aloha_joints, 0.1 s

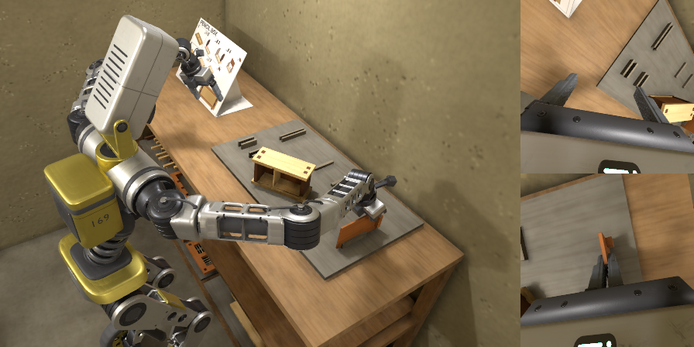R joints 104 56 -117 72 -90 52 28, 604 -430 94, 46 -7 -88, -16 -99 0, 5. L joints 89 59 -71 99 -95 86 58, 517 276 207, 38 -15 -91, 27 -93 27, 99. Torso joints 366. Base. Camera -267 -839 1014, 52 55 -65, 75 -66 5
[1.561, 1.037, -1.233, 1.732, -1.650, 1.496, 1.013, 0.90, 1.818, 0.974, -2.049, 1.254, -1.569, 0.914, 0.480, 0.05, 0.366, 0.000, 0.000, 0.000]

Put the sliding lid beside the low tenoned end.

[1.560, 1.037, -1.233, 1.732, -1.650, 1.495, 1.013, 0.90, 1.839, 0.977, -2.040, 1.256, -1.564, 0.942, 0.472, 0.00, 0.366, 0.000, 0.000, 0.000]
